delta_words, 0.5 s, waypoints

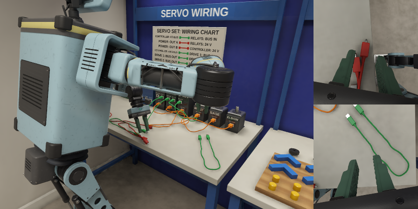R 217 345 895, 16 95 27, 85 1 -53, 25. L -57 498 984, 27 87 -41, -82 -1 -57, 34. Base. Camera 566, 1 34 94, 100 -2 0

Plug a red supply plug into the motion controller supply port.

R right 0 L right 3 down 15 near 4 tipaway 1 ccw 1 tipleft 1 B500500500
